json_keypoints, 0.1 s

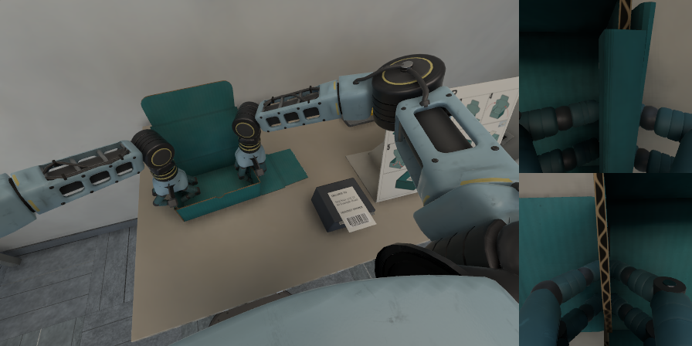R 492 -131 17, 0 0 -100, -1 100 0, 0, tips 18 -6 130, 19 8 130, -19 7 130, -19 -7 130. L 482 98 10, 0 4 -100, -3 100 4, 7, tips 19 12 106, 19 -11 104, -19 -11 104, -19 11 104. Base. Head -20 54. Camera 118 -24 566, 55 -20 -81, -34 -94 0
{"right": {"points": [491.6, -131.8, 136.9, 491.8, -141.2, 16.9, 491.6, -121.2, 17.0], "thumb": [18.3, -5.5, 130.1], "index": [18.6, 8.3, 130.3], "middle": [-18.6, 7.3, 130.1], "ring": [-18.6, -6.6, 130.1]}, "left": {"points": [482.3, 93.3, 129.9, 481.7, 111.6, 10.5, 482.4, 85.0, 9.4], "thumb": [18.6, 12.3, 105.8], "index": [18.6, -10.6, 104.1], "middle": [-18.6, -10.7, 104.3], "ring": [-18.6, 11.0, 103.9]}, "base": [0.0, 0.0, 0.000], "head": [-0.349, 0.951]}

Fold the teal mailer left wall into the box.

{"right": {"points": [491.5, -132.8, 125.7, 491.6, -142.5, 5.7, 491.4, -122.5, 5.8], "thumb": [18.4, 2.7, 126.9], "index": [18.6, -4.5, 125.1], "middle": [-18.6, -4.2, 125.3], "ring": [-18.6, 5.6, 124.9]}, "left": {"points": [483.0, 92.5, 131.3, 482.3, 110.2, 12.0, 482.9, 84.6, 10.9], "thumb": [18.6, 12.3, 104.8], "index": [18.6, -9.6, 103.2], "middle": [-18.6, -9.7, 103.3], "ring": [-18.6, 10.0, 102.9]}, "base": [0.0, -0.1, 0.000]}
